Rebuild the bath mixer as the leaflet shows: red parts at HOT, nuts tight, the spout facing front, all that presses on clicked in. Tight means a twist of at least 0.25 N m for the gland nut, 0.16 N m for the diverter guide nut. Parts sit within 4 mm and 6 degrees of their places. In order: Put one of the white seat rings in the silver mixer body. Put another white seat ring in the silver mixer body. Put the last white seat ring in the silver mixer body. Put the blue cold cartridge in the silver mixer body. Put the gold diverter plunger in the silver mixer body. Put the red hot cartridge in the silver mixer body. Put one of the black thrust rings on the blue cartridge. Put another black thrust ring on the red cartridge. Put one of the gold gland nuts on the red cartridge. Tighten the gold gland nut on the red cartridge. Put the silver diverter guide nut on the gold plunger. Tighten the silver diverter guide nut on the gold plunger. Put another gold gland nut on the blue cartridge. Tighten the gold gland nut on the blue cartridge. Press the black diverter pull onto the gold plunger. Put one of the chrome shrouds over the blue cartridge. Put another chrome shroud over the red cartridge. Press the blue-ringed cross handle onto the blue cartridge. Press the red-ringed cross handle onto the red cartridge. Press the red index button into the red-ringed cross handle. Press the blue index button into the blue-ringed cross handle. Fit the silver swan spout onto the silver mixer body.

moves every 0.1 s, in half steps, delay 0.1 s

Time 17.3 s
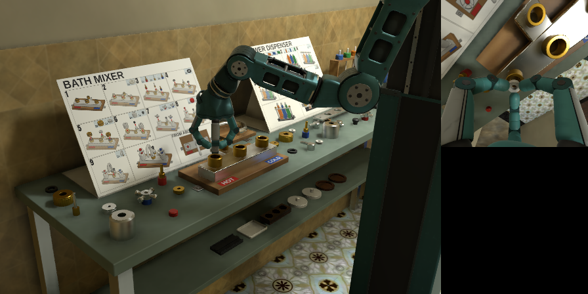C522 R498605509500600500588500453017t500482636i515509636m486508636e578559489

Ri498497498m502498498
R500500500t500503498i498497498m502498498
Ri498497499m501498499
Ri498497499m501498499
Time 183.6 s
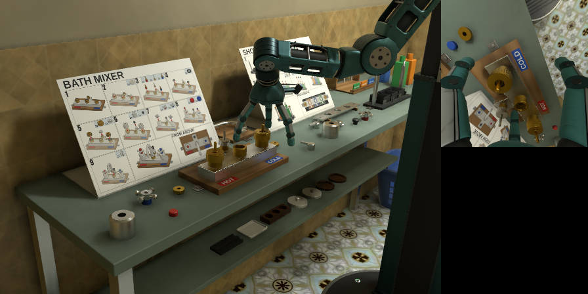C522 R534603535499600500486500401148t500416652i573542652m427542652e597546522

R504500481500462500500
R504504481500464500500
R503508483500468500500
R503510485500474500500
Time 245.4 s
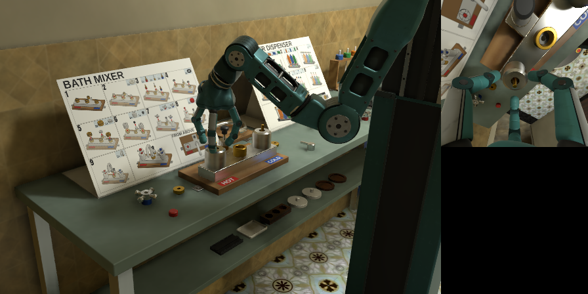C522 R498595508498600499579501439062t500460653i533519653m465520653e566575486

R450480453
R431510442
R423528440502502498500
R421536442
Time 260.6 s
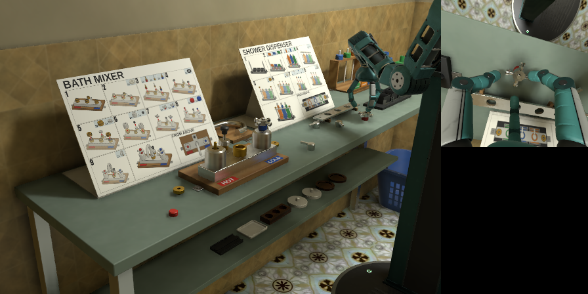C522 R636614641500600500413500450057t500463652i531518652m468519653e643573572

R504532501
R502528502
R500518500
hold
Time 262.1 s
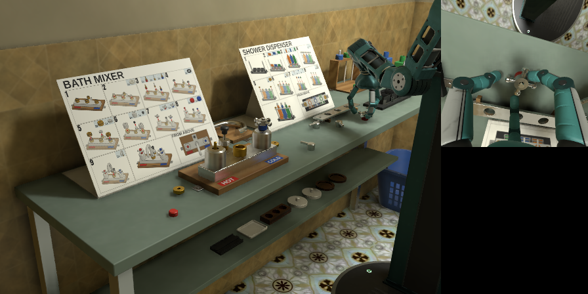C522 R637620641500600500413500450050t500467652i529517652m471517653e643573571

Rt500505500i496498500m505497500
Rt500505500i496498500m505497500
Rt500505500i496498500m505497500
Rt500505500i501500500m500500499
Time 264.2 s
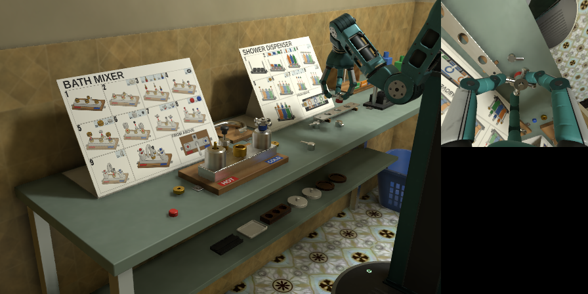C522 R598595612501600500475501403039t500474652i526515652m476514652e632575558

R414472438498450500500i482491493m517492493
R414470438498452502500i482491493m518492493
R418472439498454502500i482491493m518493493
R426476446498458502500i482491492m518493493
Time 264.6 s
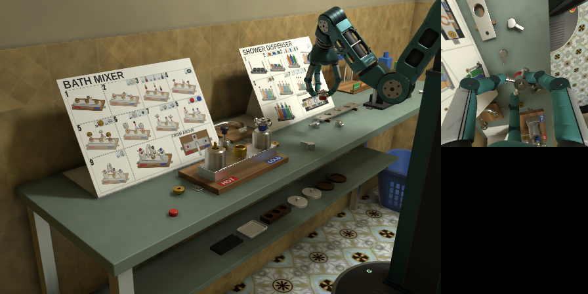C522 R580589599501600500511500401039t500474652i526515652m476514652e624573556

R442482457500466500500i482491492m518493493
R460486471500476500500i482491492m518493493
R478492484498486500500i482491493m518493493
R491496494i482491493m518493493
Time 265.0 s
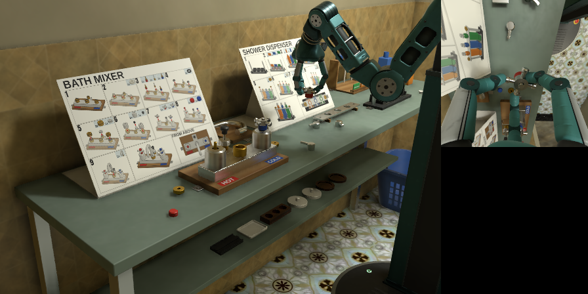C522 R569585591501600500533500406039t500474652i526515652m476514652e619571554

Ri482491493m518493493
Ri482491492m518493493
Ri481491492m518494493
Ri481491492m518494493 B502500500
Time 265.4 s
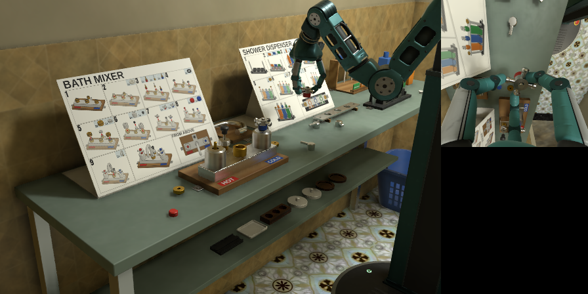C522 R568585590501600500534499406039t500474652i526515652m476514652e619571554

Ri481491492m518494493 B509500500
Ri482491492m518494493 B520500501
Ri482491492m518494493 B532500501
Ri481491492m518494493 B542500502
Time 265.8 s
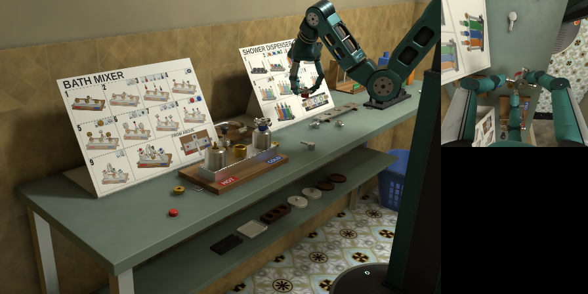C522 R563585586500600499534499406039t500474652i526515652m476514652e614571549

Ri482492492m518494493 B551500502
Ri482492492m518494493 B558500503
Ri481492492m518494493 B564500503
Ri482492493m518494493 B568500503
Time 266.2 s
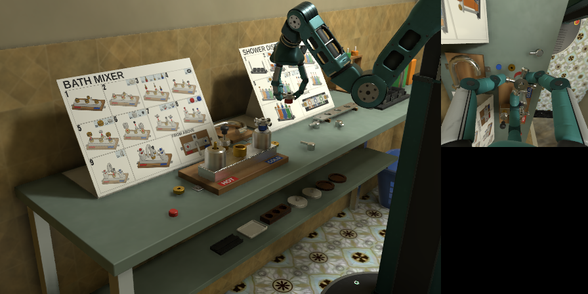C522 R546585568501600499534499406039t500474652i526515652m476514652e597571532

Rt500510496i482492493m518495493 B570500503
Ri482492493m519495493 B570500503
Ri481492492m519495493 B568500503
Ri481492492m519495493 B565500503
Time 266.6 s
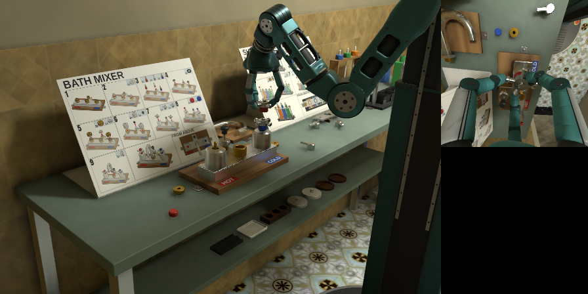C522 R525585546501600500535499406039t500474652i526515652m476514652e576571511

Ri482492492m519495493 B560500502
Ri482492492m519495493 B553500502
Ri482492492m519495493 B545500502
Ri482492492m519495493 B536500502
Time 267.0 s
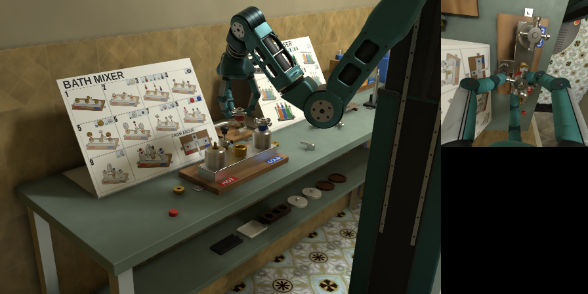C522 R509585529501600500536499407039t500474652i526515652m476514652e560571495

Ri482492492m519495493 B526500501
Ri481492493m519495493 B514500500
Ri481492493m519495493
Ri482492493m519495493
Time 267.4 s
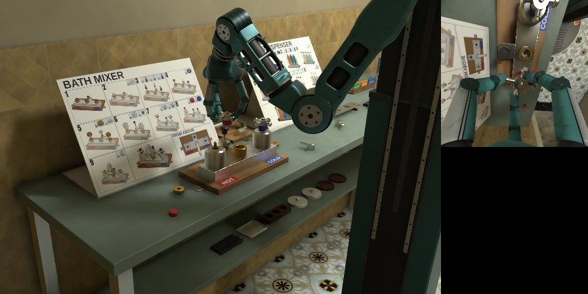C522 R503585524501600500536499407039t500474652i526515652m476514652e555571489

Ri481492492m519495493
Ri480491492m519495493
Ri480492492m519495493
Ri481492492m519495493
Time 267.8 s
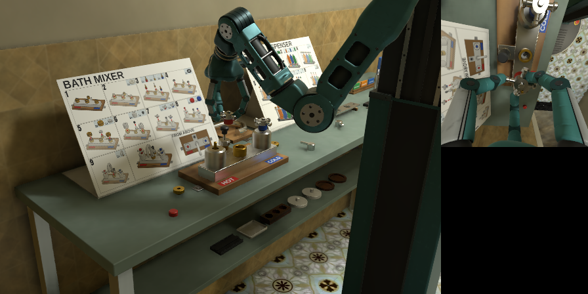C522 R504585524501600500536499407039t500474652i526515652m476514652e555571489

Ri481492492m519496493
Rt500509497i481492492m519496493
Ri481492492m519496493
Ri481492492m519496493
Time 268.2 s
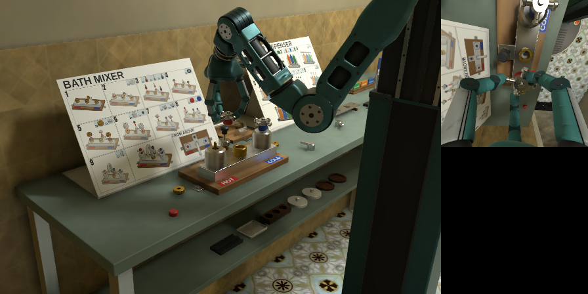C522 R504585525501600500536499407039t500474652i526515652m476514652e555571489

Ri481492492m519496493
R494500489500496500500i481492492m519496493
R489502478500494500500i481492492m519496493
R480506459500488500500i481492492m519496493
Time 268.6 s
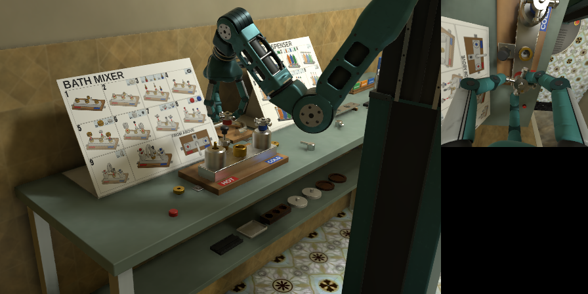C522 R503585522501600500538499407039t500474652i526515652m476514652e555571488

R471508445500482500500i481492492m519496493
R470506443500482502500i481492492m519496493
R474504452500486502500i481492492m519496493
R483502469500490502500i481492492m519496493
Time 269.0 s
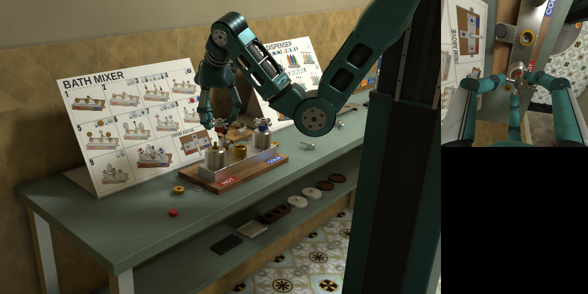C522 R497587511500600500548500412039t500474652i526515652m476514652e555572484

R491502484i481492492m519496493
R496500493498498500500i481492492m519496493
Ri481492492m519496493
Ri481492492m519496493
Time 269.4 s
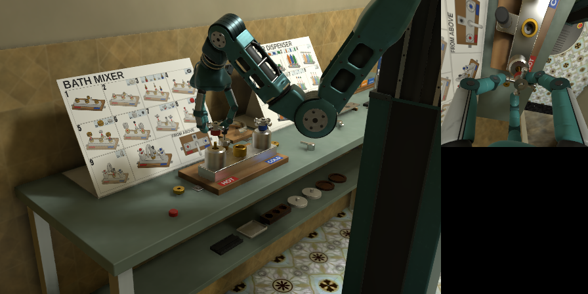C522 R496587509500600500551500414039t500474652i526515652m476514652e554571483

R500500500i481492492m519496493
Ri481492492m519497493
Ri481492492m519497493
Rt500512495i475489488m523495491
R500510500502498500500t500523489i464482478m535487481
R500522502t500532482i456477466m544481469
R500530502500498498500i455477465m544481468
R502530500i455477465m543481468
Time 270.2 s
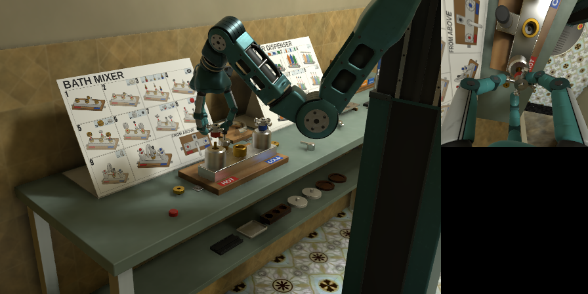C522 R496590509500600500551500414037t500475651i526515651m477513652e556572483

R500522500i455477465m543481469
R500516500i455477466m543481469
Ri456477467m543481469
Ri456477467m543482469
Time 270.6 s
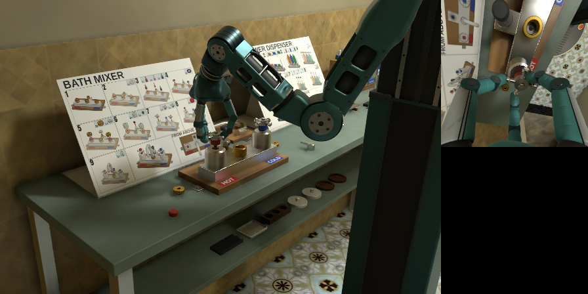C522 R496595509501600500552499414037t500476651i526515651m477513652e558573482

Rt501530483i455477466m543482469
Ri455477466m543482469
R502500500i455477466m543482469
R502506500i455477466m543482469
R500514500i455477466m544482469
R500520500i455477466m544482469
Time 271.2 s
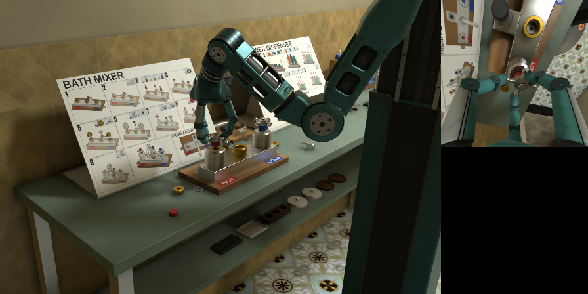C522 R496595509501600500552499414037t500476651i526515651m477513652e559574482

R502522500t501529484i456478468m543482469
R502526500i456478468m544482469
R502530500t500532481i458476470m541476468
R502530500
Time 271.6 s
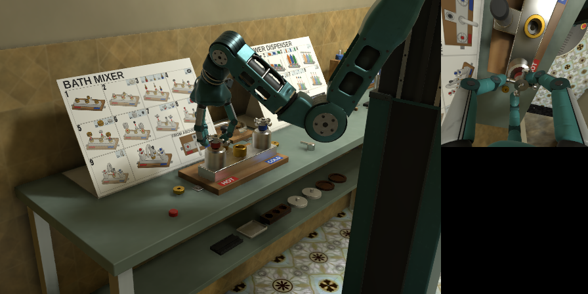C522 R496596509500600500552500414037t500476651i526515650m477513651e559574482

R502526500
R502514500
R502500500
R502496500
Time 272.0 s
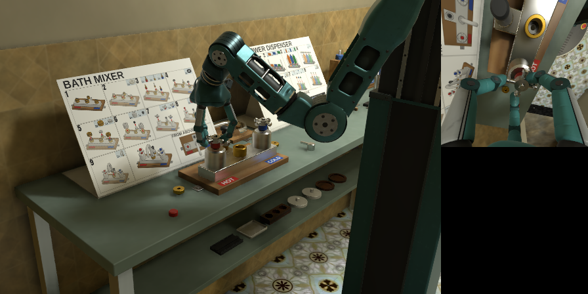C522 R496596509500600500552500414037t500476650i526515651m477513651e559574482

hold
hold
hold
hold
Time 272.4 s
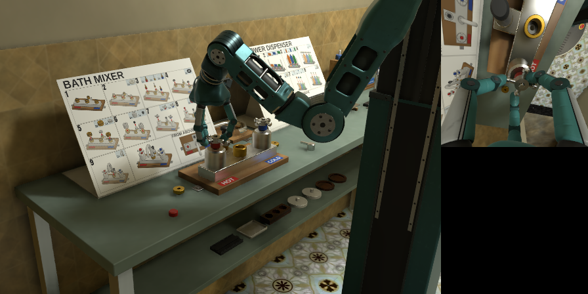C522 R496596509501600500552499414037t500476650i526515651m477513651e559574482

Rt500518492i474485487m525485486
R502496500t500502499i497498499m503498499
Rt500499500i501500500m499500500
R502494500t500499500m499500500
R500480498t500499500i501501500m499500500
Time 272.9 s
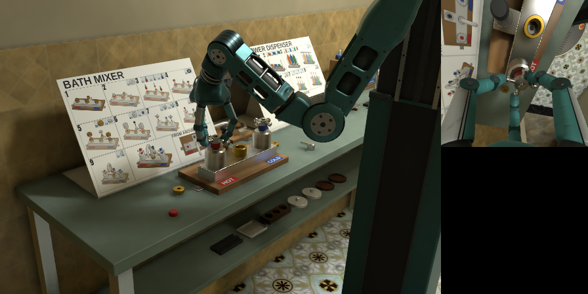C522 R496596509501600500552499414042t500473651i528516652m475514652e559574482

R497466495t500499500i501501500m499500500
R492460481t500494500i504502500m496502500
R485462466m495503500
R476480452t500494501i501501500
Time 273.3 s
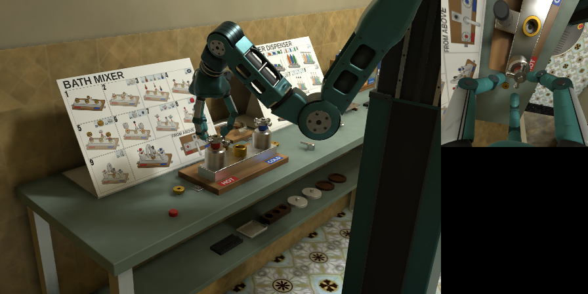C522 R495589507501600500552500414048t500469651i530517652m473516652e554571481

R472502444
R479520455
R489522474
R496514491t500499500
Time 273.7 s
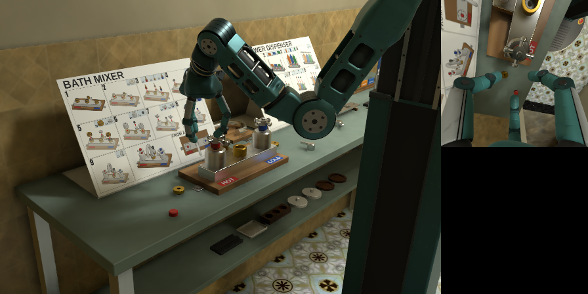C522 R490590497501600500552500414053t500465652i531518652m470518652e552571478

hold
hold
hold
Rt500498501i502501501m498501501
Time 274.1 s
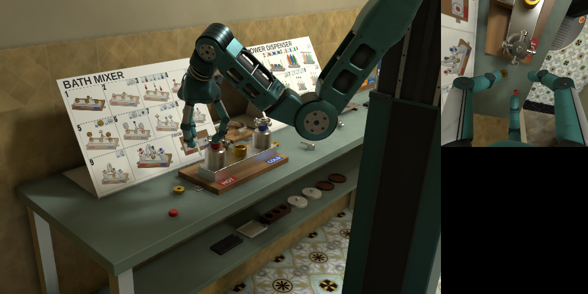C522 R490591497501600500552499414054t500465652i531518652m469518652e552571478

Rt500486504i512507504m488507504
Rt500472504i527516504m473516504
Rt500459500i536521500m464521500
Rt500468497i530518496m469518496
Rt500479496
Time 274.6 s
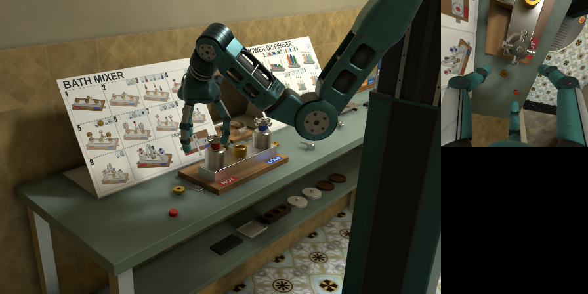C522 R490591497501600500552499414124t500429656i561535656m439535656e552571478

hold
Rt500496499
Ri501501500
hold
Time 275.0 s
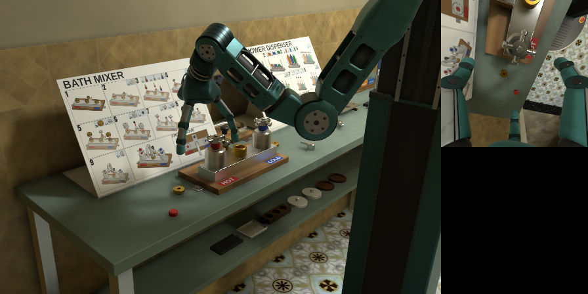C522 R490591497501600500552499414148t500416653i572542652m427542653e552571478

R500502498t500511500i494497500m505497500
R497504495t500513500i489494500m510494500
R493508487t500511500i490494500m510494500
R490512480t500507500i490494500m509495500
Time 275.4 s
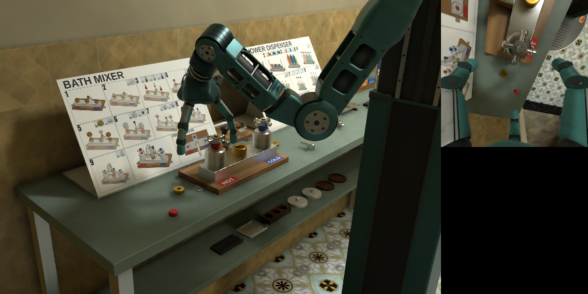C522 R489592496501600500552499414133t500427653i565537653m435538653e552571477

R489518474500498500500t500505500i490494500m510494500
R485524466t500504500i490494500m510494500
R482526463t500505500i490494500m510494500
R480528459500500502500t500507500i490494500m510494500
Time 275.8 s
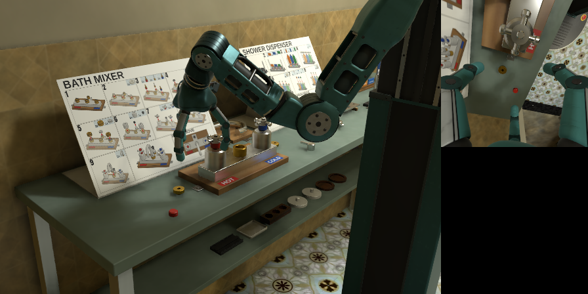C522 R486596490501600500553499415110t500433653i553531653m446531653e552571474

R479528457t500508500i490494500m510494500
R481530457t500508500i490494500m510494500
R482528459t500508499i490494495m510494496
R482530459500498500500t500509499i490494490m510494491
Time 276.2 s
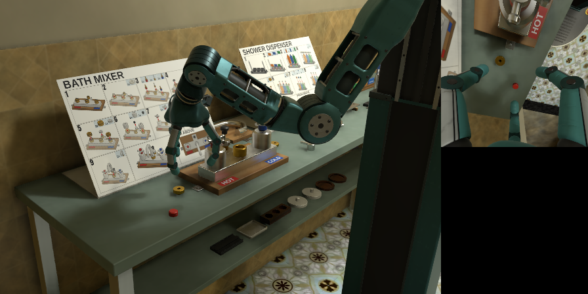C522 R482602481501600500552500415085t500443653i541524652m458524653e551570471

R480532461t500509500i490494487m510494488
R480534461t500510498i490494489m511494488
R483534465t500512492i490494493m510494492
R485534468t500512489i492495497m509495496
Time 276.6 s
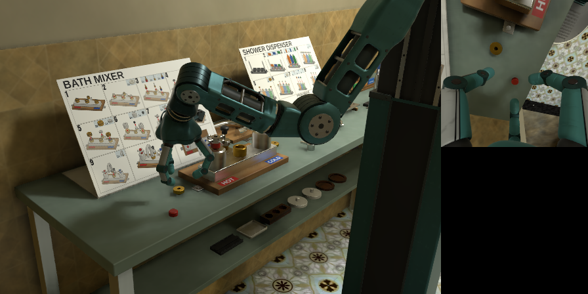C522 R478609473501600500553500415056t500455651i527516638m472516639e550569468

R489532474t500512487i498499499m502499499
R490530480t500511491i498499499m503498499
R493526487t500508495
R496522491t500506499
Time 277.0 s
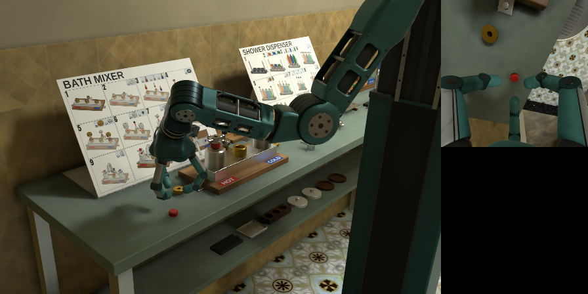C522 R476615468501600500553500415037t500471637i522513636m478513637e548568466

R499516494500498502500t500497503i495497498m505497498
R500512498t500506498i484491490m516491490
R502508500500500500500t500503499i500500501m499500501
Rm495503503
